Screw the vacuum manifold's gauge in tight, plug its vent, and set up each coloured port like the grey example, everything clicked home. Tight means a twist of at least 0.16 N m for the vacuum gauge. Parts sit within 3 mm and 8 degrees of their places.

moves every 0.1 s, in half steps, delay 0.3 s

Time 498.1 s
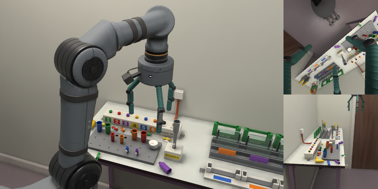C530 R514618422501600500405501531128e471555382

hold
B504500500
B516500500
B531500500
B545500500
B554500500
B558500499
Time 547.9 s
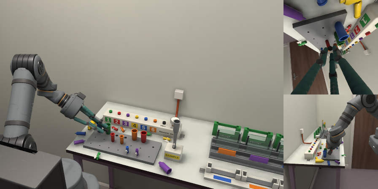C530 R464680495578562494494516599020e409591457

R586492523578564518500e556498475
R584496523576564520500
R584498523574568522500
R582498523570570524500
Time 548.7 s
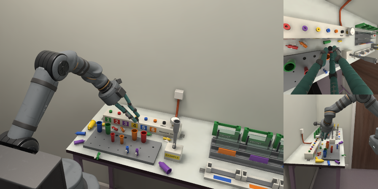C530 R501674506557581509578442525020e436589452

R591504526545560528500
R572508522532542519500
R541510513519522510500
R513510507508508503500
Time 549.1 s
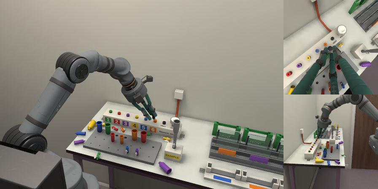C530 R522674511545587518584465458020e454592456

R498508502
hold
hold
hold
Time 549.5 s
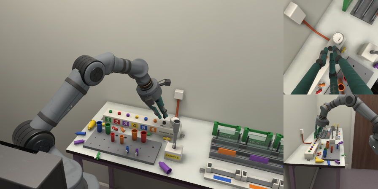C530 R530676514542588522578477442020e459595457

R500506500
R504514500
R504516500
R502516500
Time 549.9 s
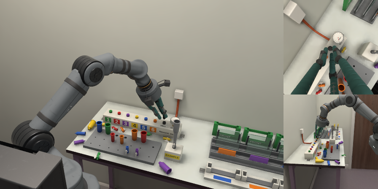C530 R530677513542588522578477442020e459595457

R498516500
R500514500
R500510500
hold
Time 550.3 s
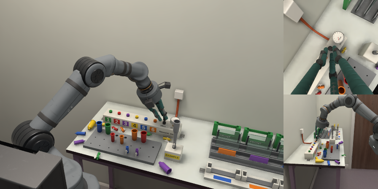C530 R530680513542588521578477442020e460597458

hold
R500506500
R500512500
R500520500
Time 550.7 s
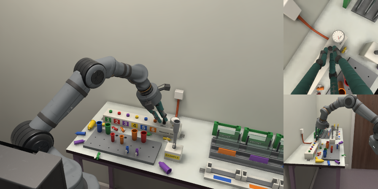C530 R530682513542588521578477442020e460597458

R500526502
R500532502
R500538500
hold
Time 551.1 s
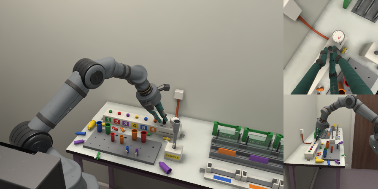C530 R530682513544587522578476442020e459598458

R500534502
R500522502
R500510502
R500504502
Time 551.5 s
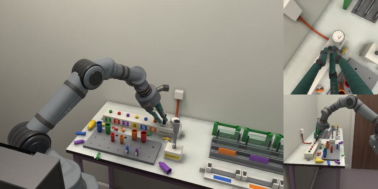C530 R530682513545586523578475442020e459598457

R500502502
hold
hold
R500500502
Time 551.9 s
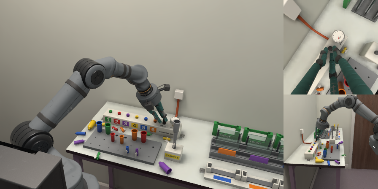C530 R530682513542588522578477442020e460597458

R500498502
hold
hold
R500500500
R500500500500500500516
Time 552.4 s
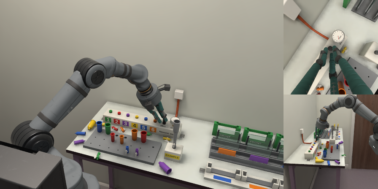C530 R530682513542588521578477442020e460597458

hold
R500502502
R500502500
hold
hold
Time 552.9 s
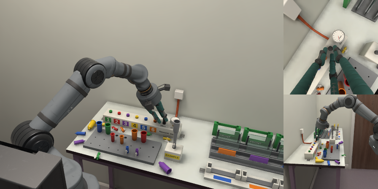C530 R530682514542588521578477442033e460597458

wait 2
R498494498
R494486497
R485472493498498500500
R481460490
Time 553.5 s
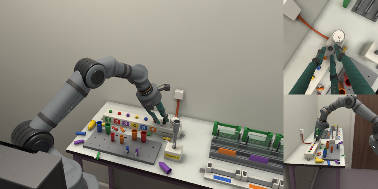C530 R530682513542588521578477442037e460597458

R485456487492490505500
R492460479485480509521
R506476457477468514500
R517496436474458520500
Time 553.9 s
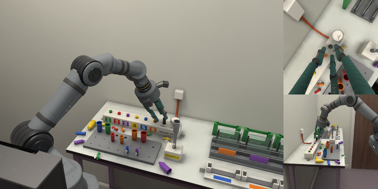C530 R527675512542589521579476444037e457592456

R519522438474452522500
R516546454476450524500
R512576475474446528500
R511594485476442530500
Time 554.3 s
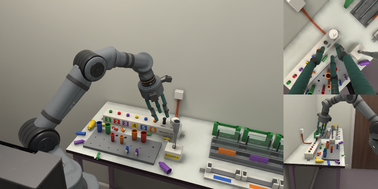C530 R529671501527595514593478470052e466589455

R507582491484456523500
R501554494493474513500
R498522498498488504500
hold
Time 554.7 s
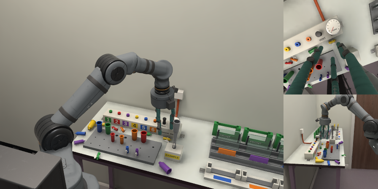C530 R532688496504600502599496511058e484598461

hold
hold
R506500499
R514504499500502500500
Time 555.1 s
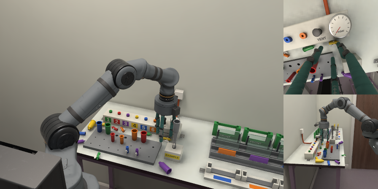C530 R532693496500600500598500519058e486600462

R522514498
R520522498500502500500
R512526499500502500500
R504526500
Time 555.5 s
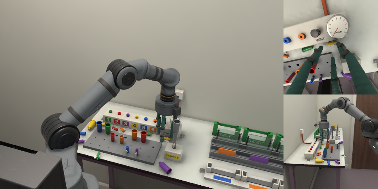C530 R534693495500600500598500518058e489601463

R500522500
R500514500
hold
R500502500
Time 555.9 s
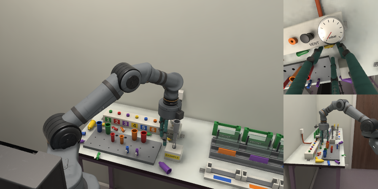C530 R536699495500600500598500518058e491604463

hold
R500502500500500500476
hold
hold
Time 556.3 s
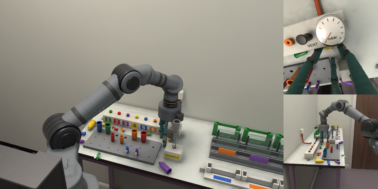C530 R536700495500600500598500518058e491605463

hold
hold
hold
hold
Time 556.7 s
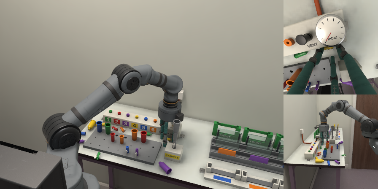C530 R536700495500600500598500518048e491605463

hold
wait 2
R500496500
R500490500
R500482500
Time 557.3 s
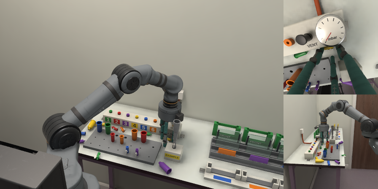C530 R536700495500600500598500518047e491605463

R498470500500498500500
R498448498500482500500
R496426496500462500500
R491416491500432500500
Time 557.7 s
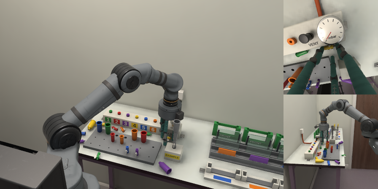C530 R536696495500600500598500518047e490603463

R483418483500408502500e480452480
R474432472500398502500
R465452463498396502500
R456478458498396500500
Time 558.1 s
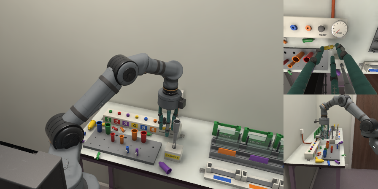C530 R534680493501600501579499561047e486592459

R452506456498398500500
R458538457500400500500
R467564465500402502500
R478580478498424502500
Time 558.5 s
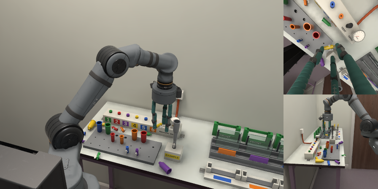C530 R525674485501600500515500599047e478583453

R487584489498448500500
R496568496500474498500
R498544498
R500524498
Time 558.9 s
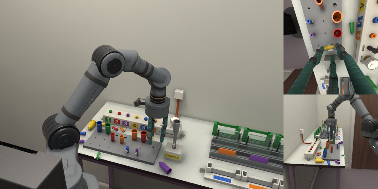C530 R520690479499600500459500591047e478585452

R500514500500500500500
hold
R500502500
hold
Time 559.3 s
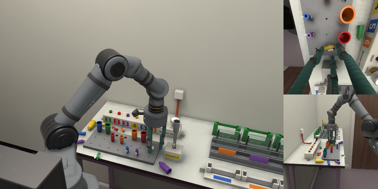C530 R520697479500600500456500590047e479588454

hold
R500502500500500500510
R500502500500500500509
hold
R500502500
hold
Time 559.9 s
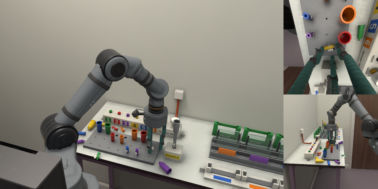C530 R520697479500600500456500590049e480588454

hold
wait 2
R500494500
R500484500500502500490
R500468500504510500470
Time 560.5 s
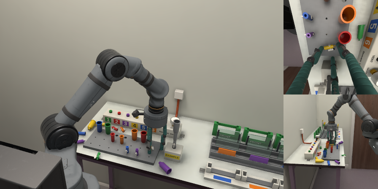C530 R520697479500600500456500590056e480588454

R500454500508522501500
R500452498518552502500e473480464
R498456496529582506500
R496460496533594511500
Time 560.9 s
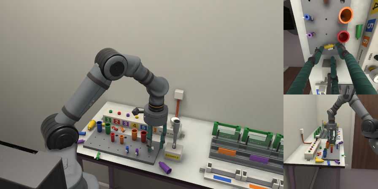C530 R520692479500600502460498592046e477584451

R498464498534596517500
R500470500534592525500
R496472498535592529500
R494472499535590535500
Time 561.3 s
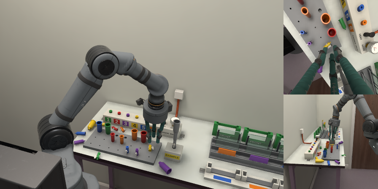C530 R519683478501597522519478596026e471580441

R492472499536586541500
R488476501536582545500
R484484503536580551500
R480500506537576557500
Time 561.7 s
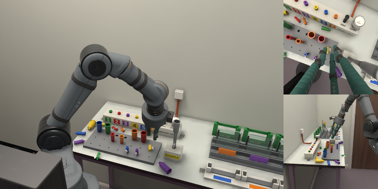C530 R518676478503589546580470553026e469577433

R480518504537572559500
R484532503535566563500
R488540501533558559500e558546469
R496544500521536538500
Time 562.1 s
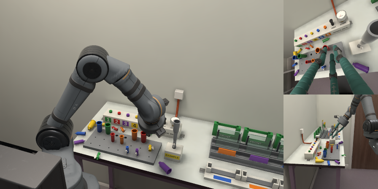C530 R514675479504574567600502493026e472578427

R496540500507512513500
R498524500500502502500
R500508500
hold
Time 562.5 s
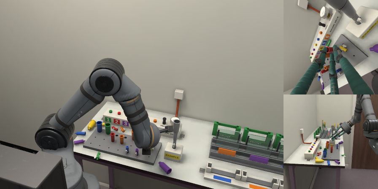C530 R512683479505561579584539464026e482586422

hold
R505506494
R509514485500498500500
R514522479
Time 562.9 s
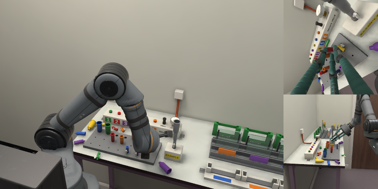C530 R512685479505562579584539463026e482586422

R516530479500496500500
R509532487
R504530496
R500524498
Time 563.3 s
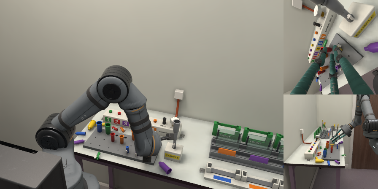C530 R514689475504562579585539464026e488590419

R500516500
hold
R500502500
hold
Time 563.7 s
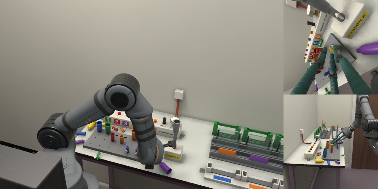C530 R515695474503561579585540466026e491594418

R500504500498500500490
R500504500498500500490
R500504500500500500475
hold
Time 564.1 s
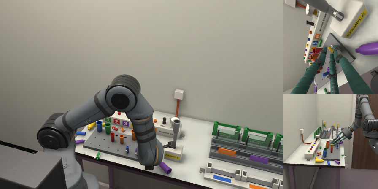C530 R515695474503562579585540465025e491594419

hold
hold
hold
hold
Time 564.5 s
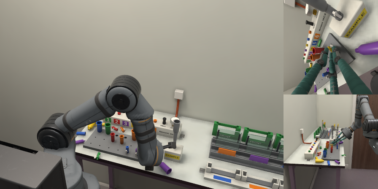C530 R515695474503561579585540465016e491595418

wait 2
R502494500
R502484500500498498500
R500466502497490488500
R498450504496478476500
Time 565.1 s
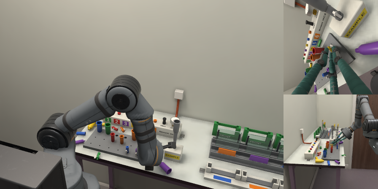C530 R515695474503562579585540465015e491594418

R493438515492456456500
R492436525491436437500
R491446535492426428500
R489458539494424430500
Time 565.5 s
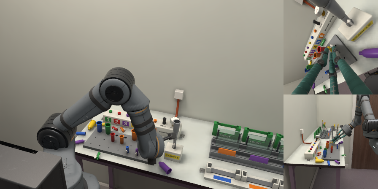C530 R515685475502564577596522480015e484587421

R488470543496422430500
R486478547498422432500
R486484549500420432500
R488488547502420434500e488514525
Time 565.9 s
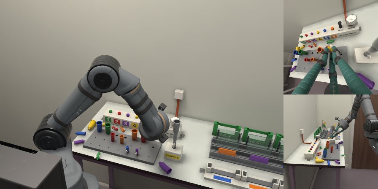C530 R513675483494569572589471535015e476582428

R488492547505418435500
R484496548505418437500
R486498549507418439500
R486498549511416441500
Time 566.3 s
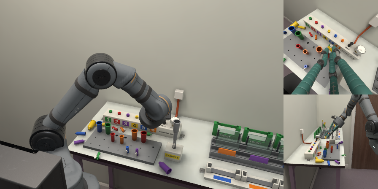C530 R510673494486573567530439573015e473584434

R486500549513416443500
R484500552515416443500
R483500558517414444500
R483502560518414446500
